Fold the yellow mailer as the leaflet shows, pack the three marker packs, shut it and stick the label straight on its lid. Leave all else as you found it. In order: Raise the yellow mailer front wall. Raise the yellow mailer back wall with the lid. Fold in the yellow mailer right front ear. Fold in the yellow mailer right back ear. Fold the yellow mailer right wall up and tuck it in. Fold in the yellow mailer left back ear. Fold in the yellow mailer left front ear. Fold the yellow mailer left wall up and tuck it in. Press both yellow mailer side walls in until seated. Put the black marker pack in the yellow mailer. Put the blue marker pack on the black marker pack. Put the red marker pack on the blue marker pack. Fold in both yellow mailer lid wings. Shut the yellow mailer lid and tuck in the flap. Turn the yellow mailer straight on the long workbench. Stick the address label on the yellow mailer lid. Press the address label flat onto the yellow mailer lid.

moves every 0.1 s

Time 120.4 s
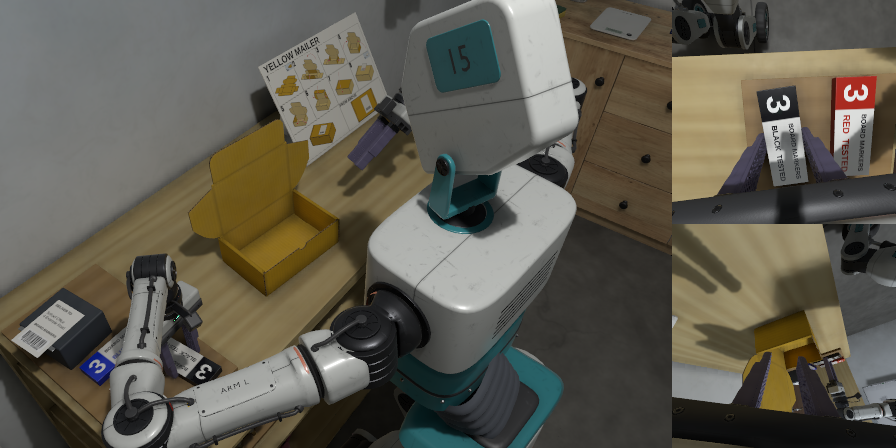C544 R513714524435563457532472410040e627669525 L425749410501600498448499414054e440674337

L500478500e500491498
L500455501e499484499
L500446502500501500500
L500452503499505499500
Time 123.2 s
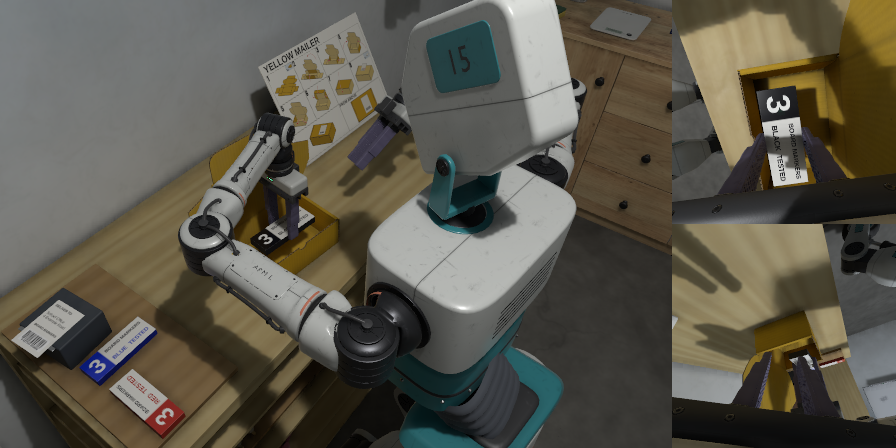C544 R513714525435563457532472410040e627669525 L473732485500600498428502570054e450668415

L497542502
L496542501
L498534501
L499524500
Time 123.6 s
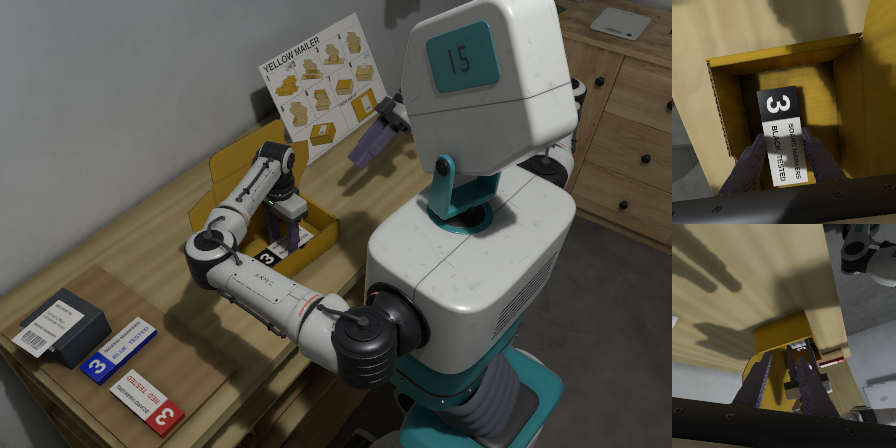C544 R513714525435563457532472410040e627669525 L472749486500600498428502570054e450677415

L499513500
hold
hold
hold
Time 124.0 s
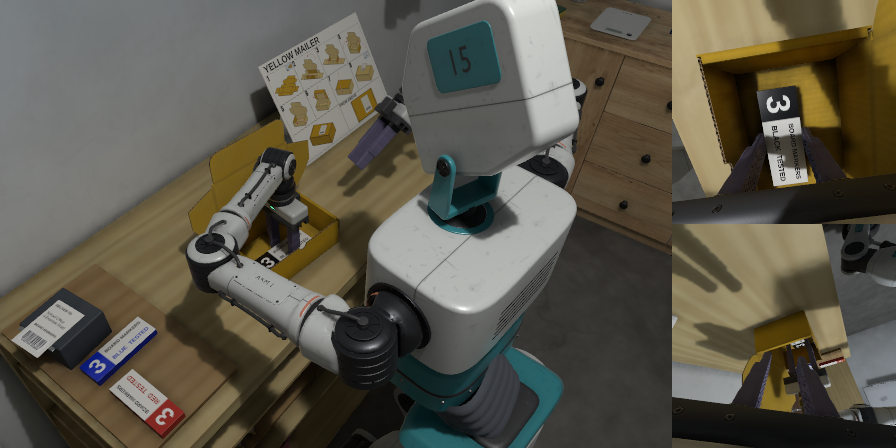C544 R513714524435563457532472410040e627669525 L472751486500600499428501570054e451678415

L499505500499500499518
L499504500
hold
hold
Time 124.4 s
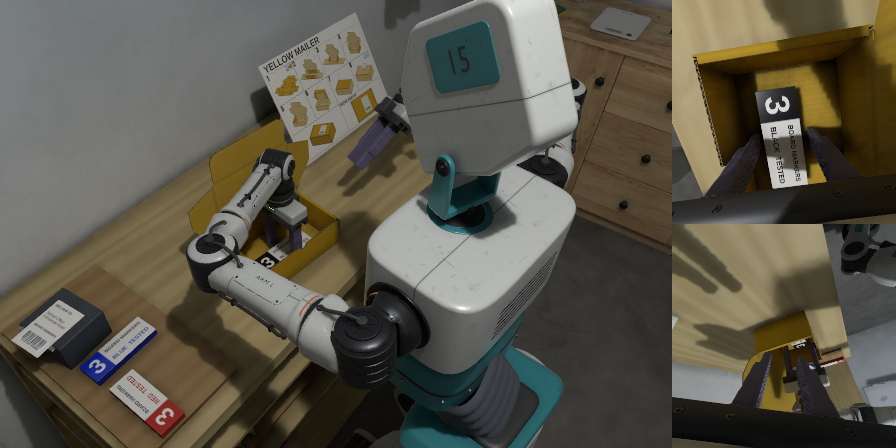C544 R513714525435563457532472410040e627670525 L471752486500600498428502570072e451679415

hold
L501498499
L501495499
L500477500
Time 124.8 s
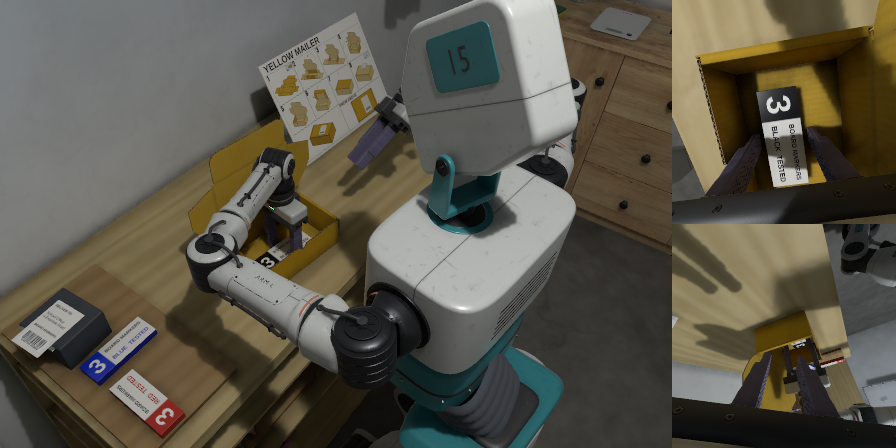C544 R513714525435563457532472410040e627669525 L472750485501600498428502570072e451679415

L500457500e497476498
L501448500e498471500
L499450497500500500500e498473497
L488463484
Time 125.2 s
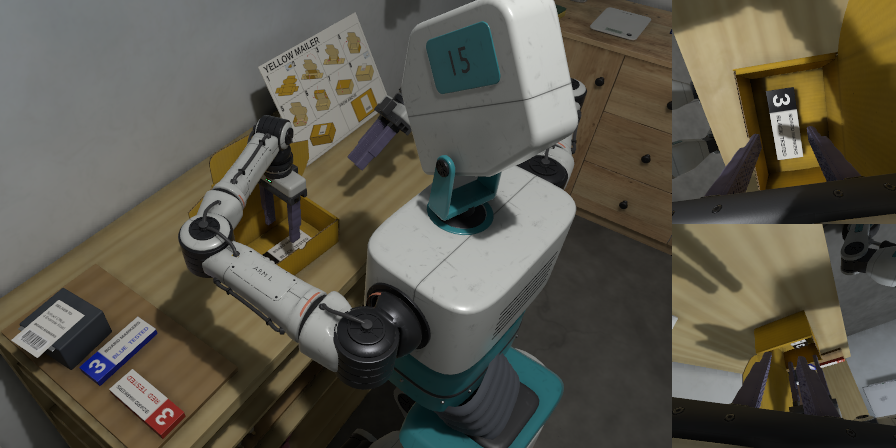C544 R513714525435563457532472410040e627670525 L471729484500600499428501570072e450668414

L474476469
L463489456
L457496449
L455499446e477502441
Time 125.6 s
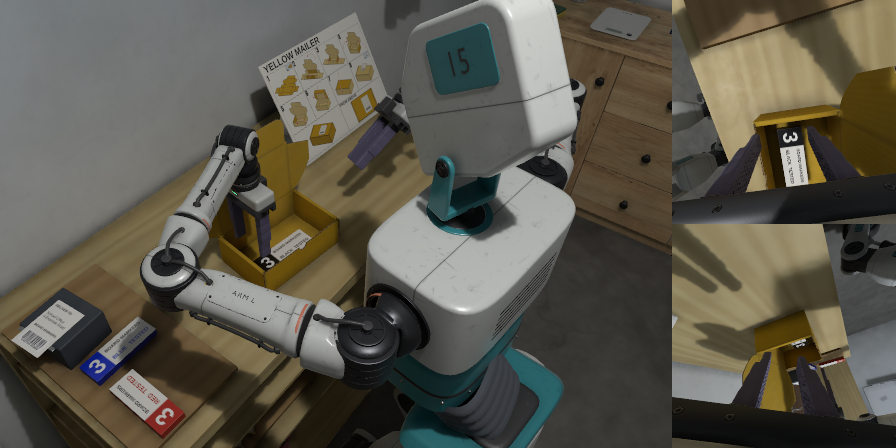C544 R513714524435563457532472410040e627670525 L454724465500600499428501570072e439666396

L454499446e483498441
L454500447
L454500449
L451498454499498500500
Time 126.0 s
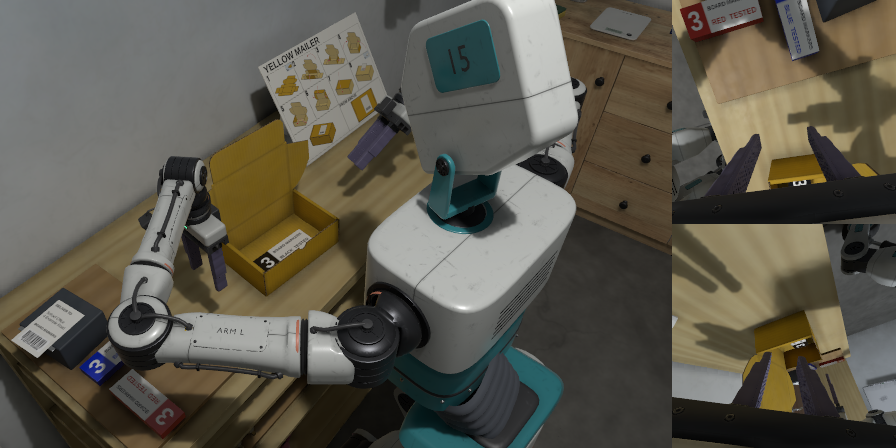C544 R513714524435563457532472410040e627669525 L434724442501600499428501569072e434666371

L447498460499496500500
L443498468499495500500
L440497475499493501500e501497490
L438497478500492501500e500494499
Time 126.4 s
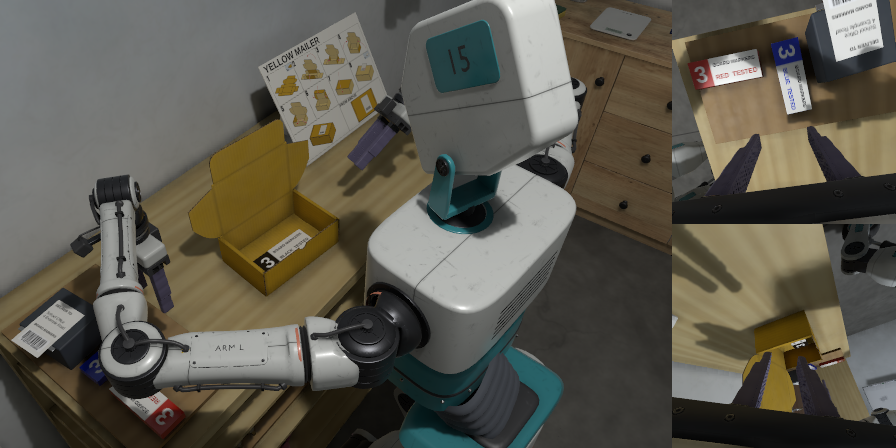C544 R513714524435563457532472410040e627669525 L409723429501600499422502563072e434667360

L442497480500493501500
L464498488500495501500
L488499497
hold
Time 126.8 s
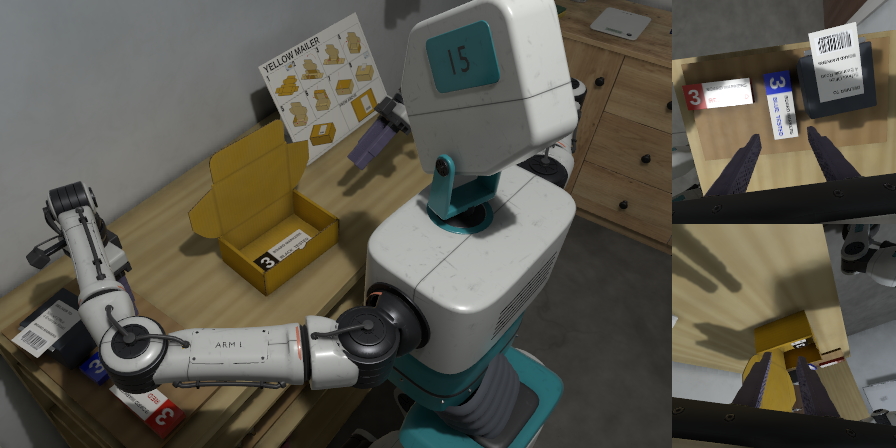C544 R513714524435563457532472410040e627669525 L396722424501600499419502558072e434666361

L500500501
L500504501
L500520502
L501538502
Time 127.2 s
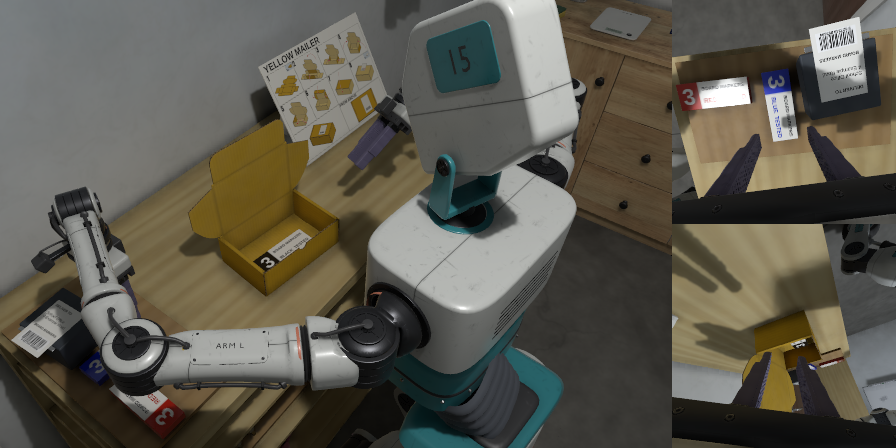C544 R513714524435563457532472410040e627669525 L396728425501600499419501558072e434667361

L501543501
L501540501
L500536501
L500532500500500500460
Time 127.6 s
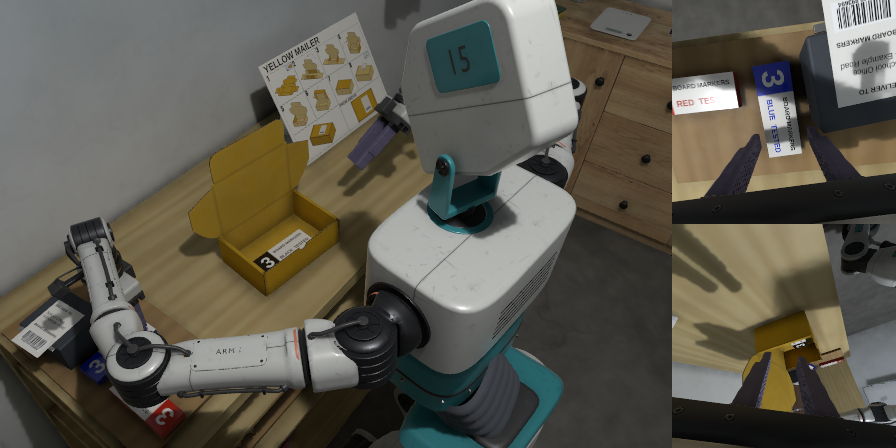C544 R513714524435563457532472410040e627669525 L396745425501600498419502558072e434674361

L500521500500500500460e501504499
L500510500500500500460
L500502500500500500460
L500502500500500500490
L500502500500500500490
L500502500500500500490
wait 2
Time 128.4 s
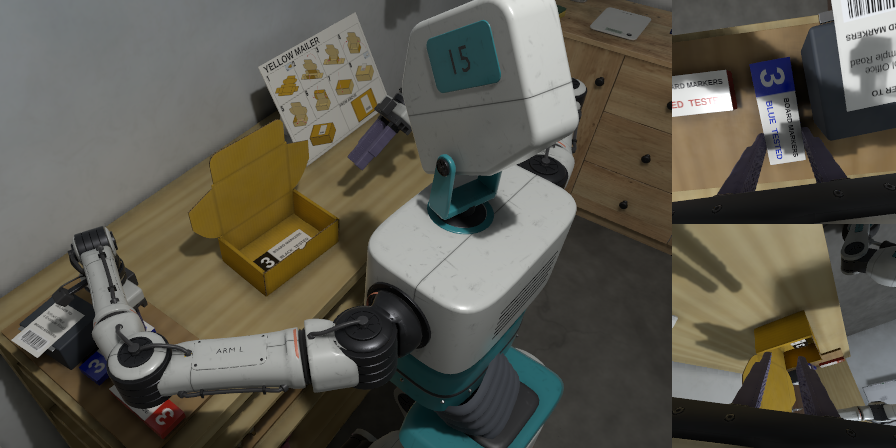C544 R513714524435563457532472410040e627669525 L396749425501600498419502558054e434676362

hold
hold
L500478500
L500455501
L502444502
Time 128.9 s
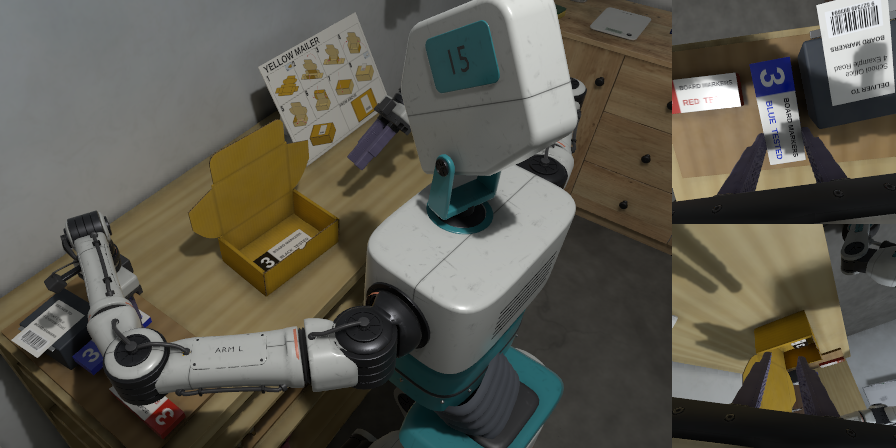C544 R513714524435563457532472410040e627669525 L396736425501600499419501558054e434672361

L508450504499501500500
L527467513500504500500
L548485521500506500500e500494501
L560495525499506500500e500495505
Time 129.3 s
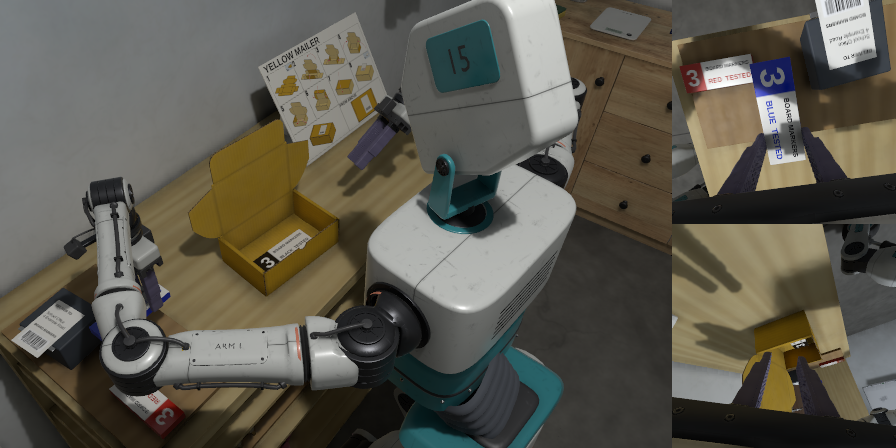C544 R513713524435563457532472410040e627669525 L411724432499600499422500563054e434667361

L564498528500506499500e499498514
L563500532500506498500e500499522
Re500501500 L560501535500505499500
L555501540500503499500
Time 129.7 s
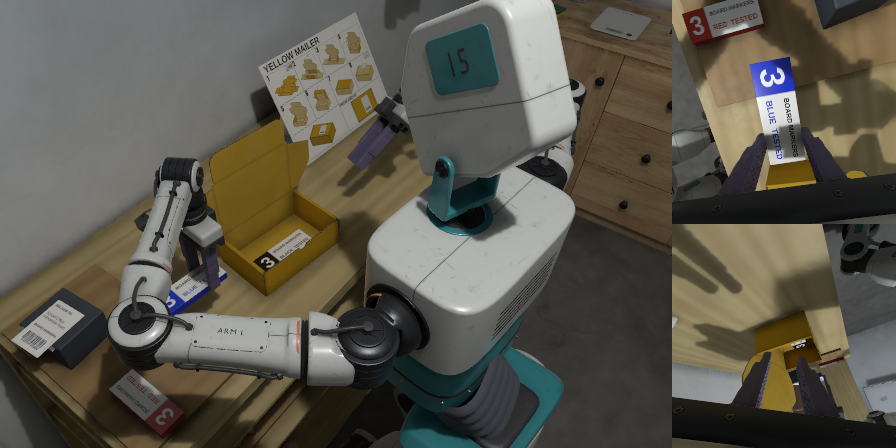C544 R513713525435563457532472410040e627670525 L437724446499600498427501569054e434666370

R500499500500500500500 L551501545500502499500
L547504548
L545503550
L544502550
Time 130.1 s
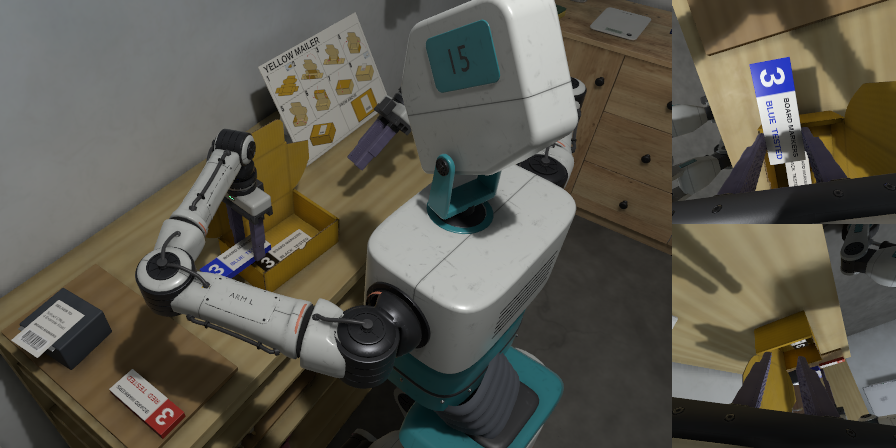C544 R513714524436563457532471410040e626669525 L458725467501600497428502570054e438666393

L544502550
L543503550
L541505548
L530514537e527504534
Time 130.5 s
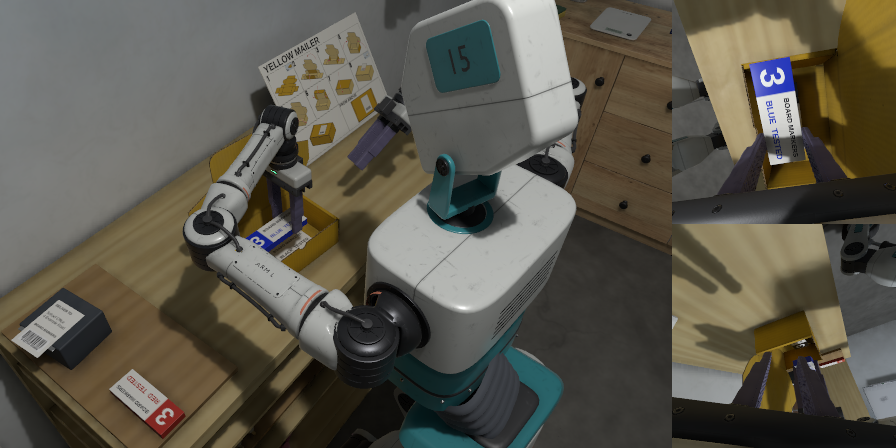C544 R513714525436563457532471410040e626669525 L476727488501600497428503570054e451666416

L517525524e518509521
L505536513e508516508
L498541506
L497535502
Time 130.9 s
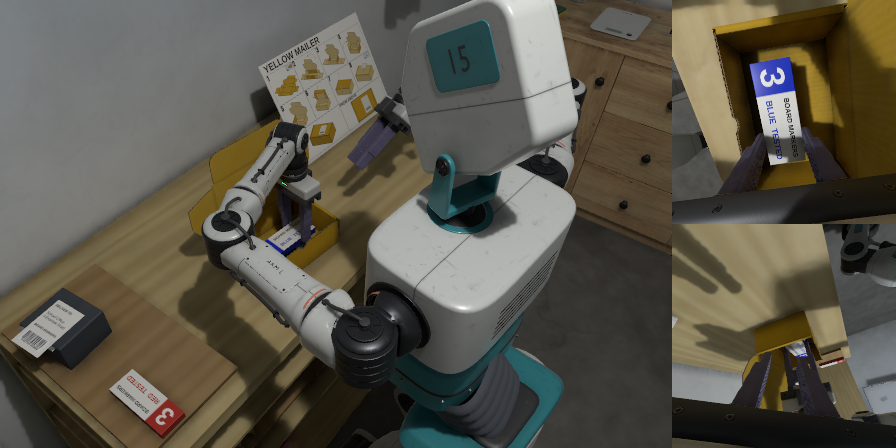C544 R513714524436563457532471410040e626669525 L479742493501600498428502570054e457673422

L498526500
L499514500
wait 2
L499504499500500500518
L499503499
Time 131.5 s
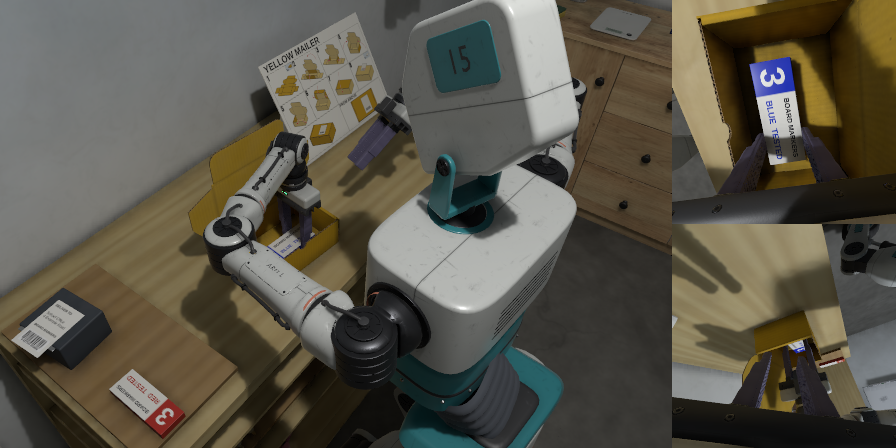C544 R513714524435563457532471410040e626669525 L478747493501600498428502570054e457676422

hold
hold
L500500500
hold
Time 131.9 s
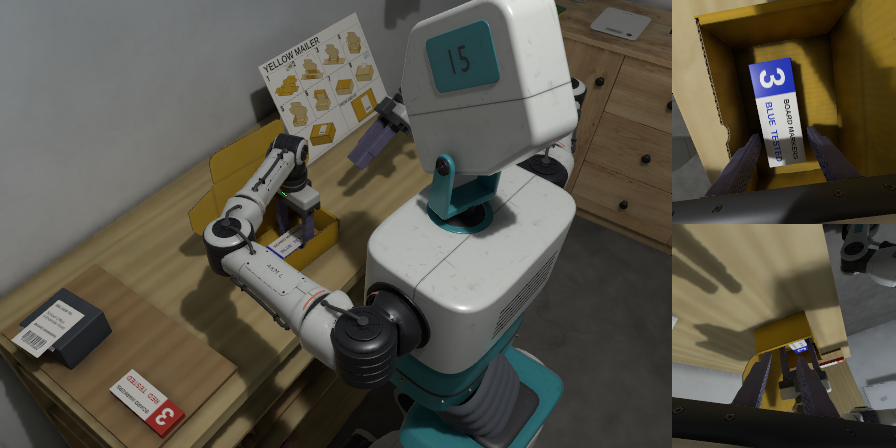C544 R513714524436563457532471410040e626669525 L478747493501600498428502570072e457676422

hold
hold
L500496500
L501478500
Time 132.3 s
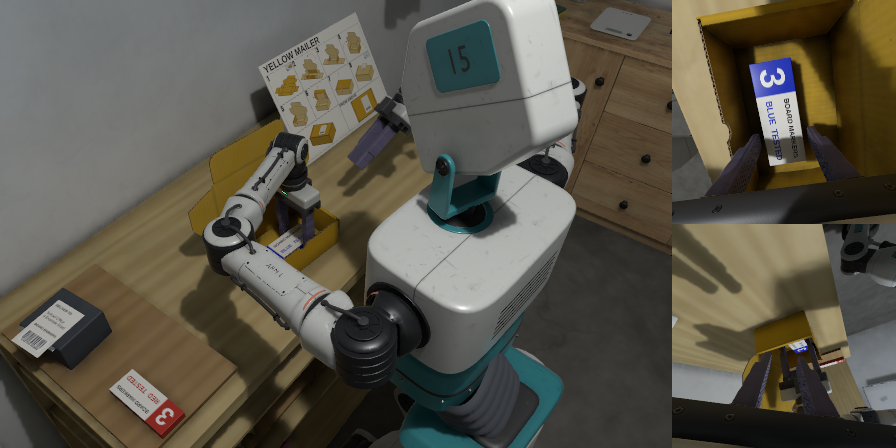C544 R513714524436563457532471410040e626669525 L478746493501600498428502570072e457676422

L501459499
Re499500500 L499451497e497473497
L494456491
L480472475
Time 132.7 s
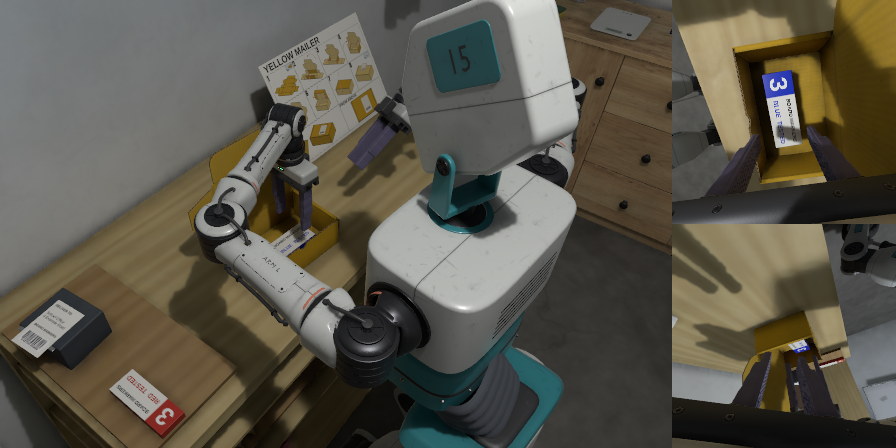C544 R513714525435563457532471410040e626669525 L477726490500600499428501570072e455666420

L466488459
L458496451e466500451
L456499448e469500445
L455499447e474502443
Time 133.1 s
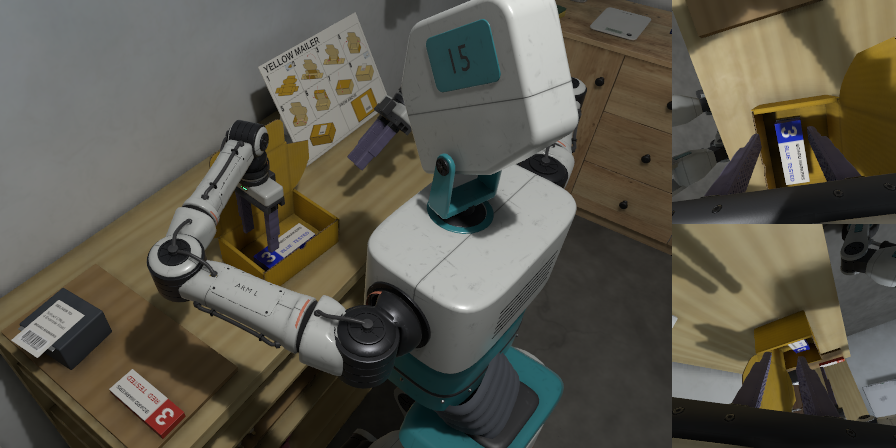C544 R513714524435563457532471410040e626669525 L459724469500600499428501570072e441665400

L455499446e480501444
L456500447499498500500
L459500448499495500500
L464499450499488500500
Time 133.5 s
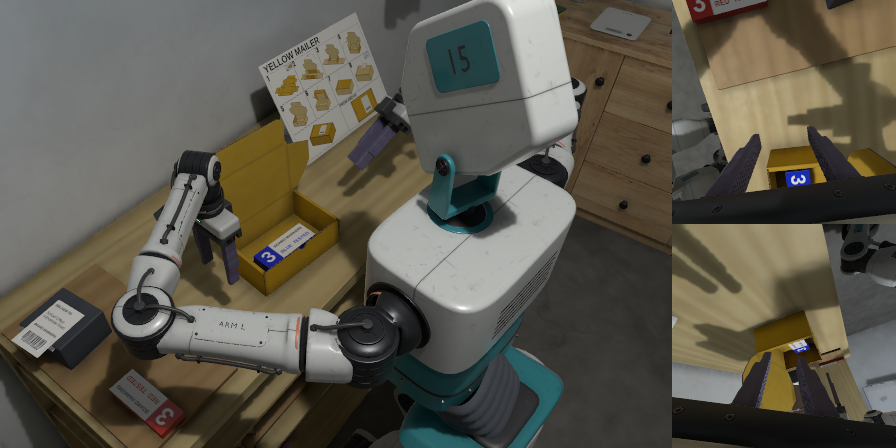C544 R513714524435563457532471410040e626669525 L440724446501600499424501565072e434667375

L468498452499479500500
L473499453499471500500
L477499454499465500500e505497456
L479498455499462501500
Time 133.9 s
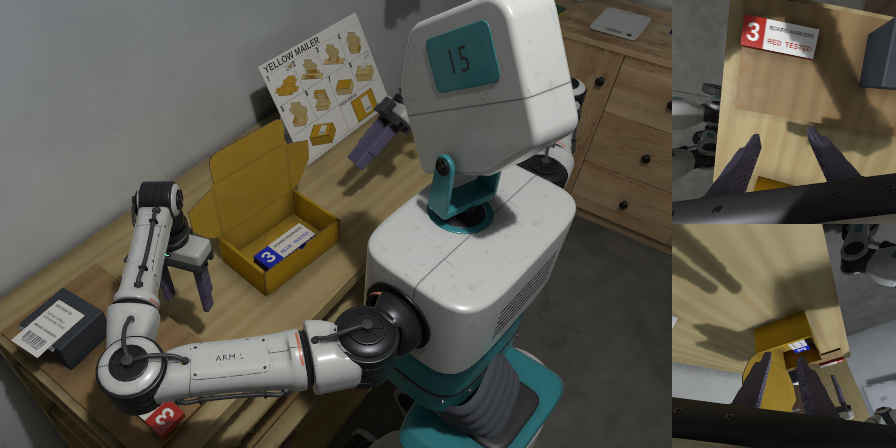C544 R513714524435563457532471410040e626669525 L428723425501600499403501524072e435667354

L480498456499462501500
L479498456499462500500
L479498456499461500500
L479498456499461501500
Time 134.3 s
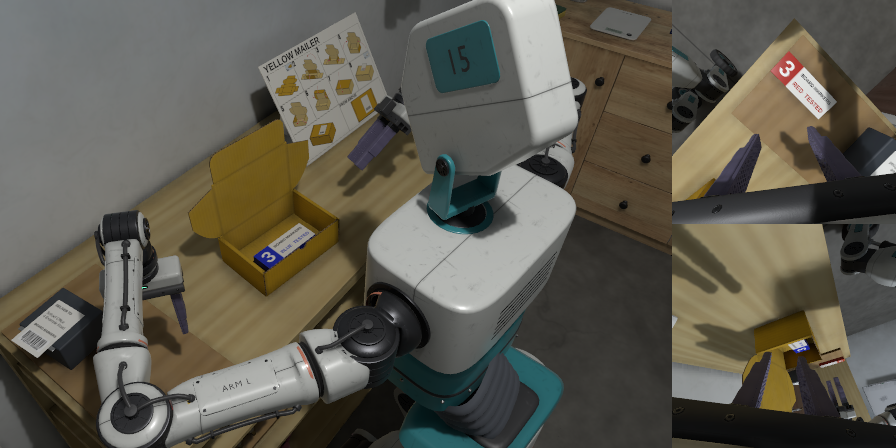C544 R513714524435563457532471410040e626669525 L419722406501600499406500466072e439667338

L479498455499462501500
L479498455499462500500
L481498459499464500500
L488499475499478501500
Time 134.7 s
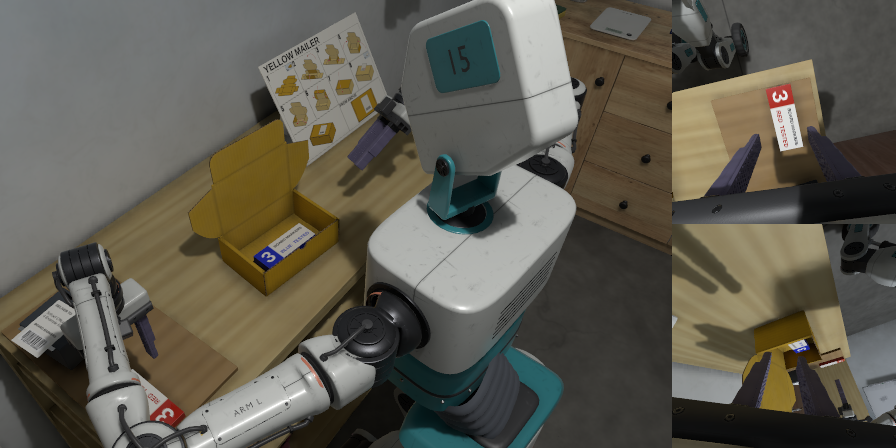C544 R513714524435563457532471410040e626669525 L411721388501600499437500422072e446668325

L496500491
L500500500500499500500
L500500501500500500500
L500504500
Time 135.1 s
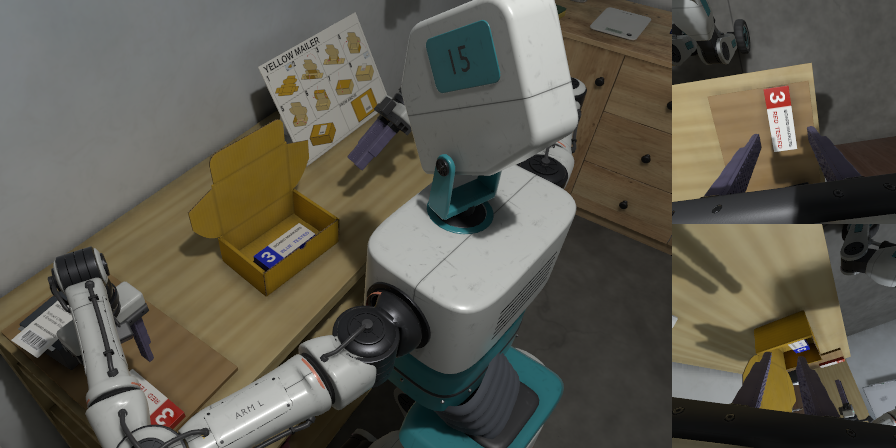C544 R513714524435563457532471410040e626669525 L411721387500600499439499421072e447668324

L501520501
L502538501
L502543500
L501540500
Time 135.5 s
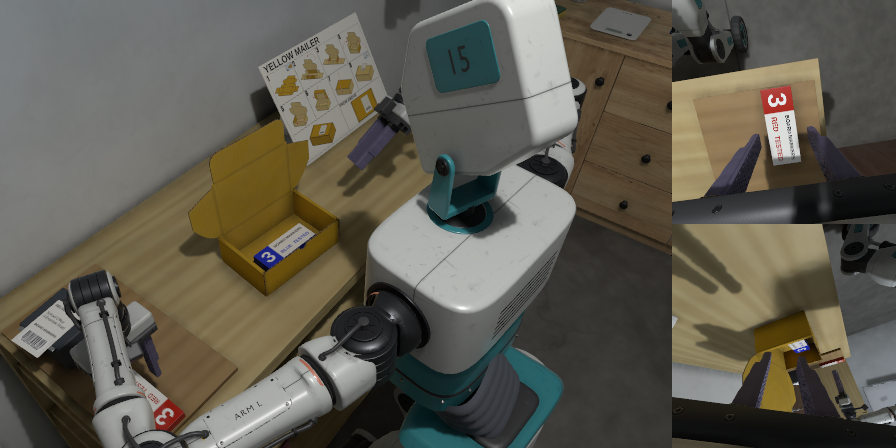C544 R513714524436563457532471410040e626669525 L411737387501600498439499421072e447670323

L501536500
L500532500500501500460
L500521500500501500460
L500509500500500500460
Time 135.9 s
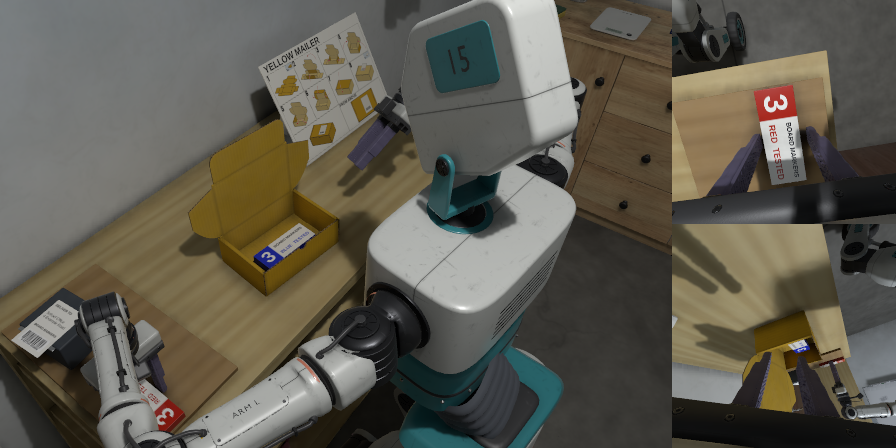C544 R513714524436563457532471410040e626669525 L411748387501600498438499421058e447672323

L500502500500500500460
L500501500500500500490
L500501500500500500490
L500501500500500500490
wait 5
L500477500
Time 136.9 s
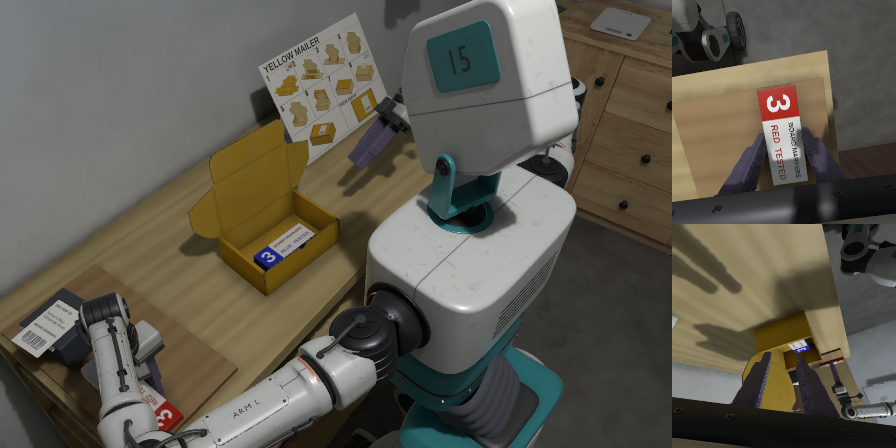C544 R513714524436563457532471410040e626669525 L412747387501600498438499421054e447672323

L500454501
Re500501500 L501445503500502500500e499489501
L503451507500506500500
L506468518500517500500
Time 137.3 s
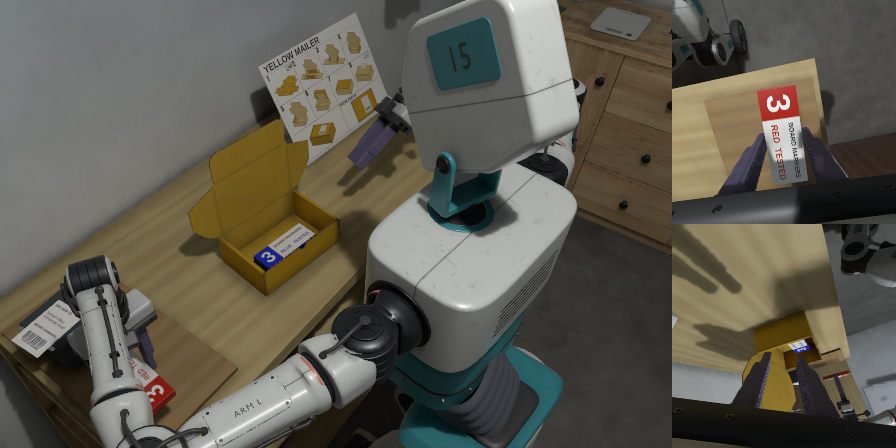C544 R513714524436563457532471410040e626669525 L412726390500600499433499426054e447669324

L511486530500530499500
L514495538500537499500
Re500500501 L515498540500539499500e486496528
L516500540500540499500e487495530
